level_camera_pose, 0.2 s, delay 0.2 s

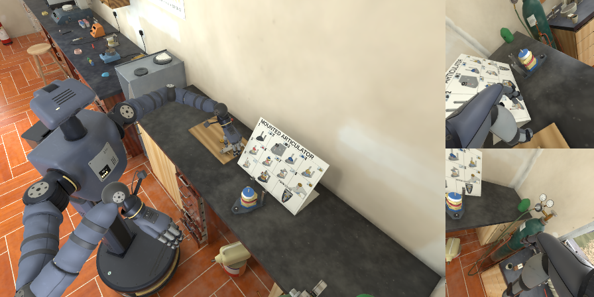R -202 804 385, 0 100 0, 95 0 -30, 96, tips 15 -12 123, 21 106 124, 4 106 125, -13 107 122, -28 104 102. L 35 996 936, 1 100 1, -61 0 79, 62, tips 15 -8 124, 24 -85 126, 7 -85 126, -10 -40 66, -21 -39 60. Base. Camera 1973, -1 73 69, 100 1 0
R450701346500600500595500470096t500500500i500500500m500500500r500500500l500500500 L509749484501600501439500579062t500500500i500500500m500500500r500500500l500500500 B500500500

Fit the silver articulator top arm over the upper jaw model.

L505758506500600501439500579062i500499500
